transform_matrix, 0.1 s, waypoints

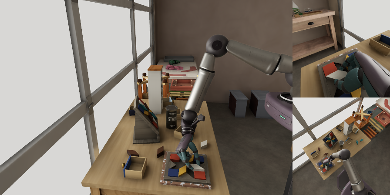R 490 95 34, -41 52 -76, 80 61 -1, 16, tips 15 24 124, 16 65 125, 7 45 63, -10 43 56, -22 42 51. Base. Camera 636 830 628, 6 -93 -35, -100 -5 -4
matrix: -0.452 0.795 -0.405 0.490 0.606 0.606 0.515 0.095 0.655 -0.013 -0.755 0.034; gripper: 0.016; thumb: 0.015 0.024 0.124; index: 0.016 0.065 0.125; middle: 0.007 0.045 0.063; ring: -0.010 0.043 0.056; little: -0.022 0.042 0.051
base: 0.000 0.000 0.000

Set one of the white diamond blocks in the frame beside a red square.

matrix: -0.456 0.795 -0.400 0.488 0.607 0.607 0.514 0.097 0.651 -0.008 -0.759 0.034; gripper: 0.001; thumb: 0.016 0.034 0.122; index: 0.017 0.053 0.122; little: -0.021 0.041 0.052
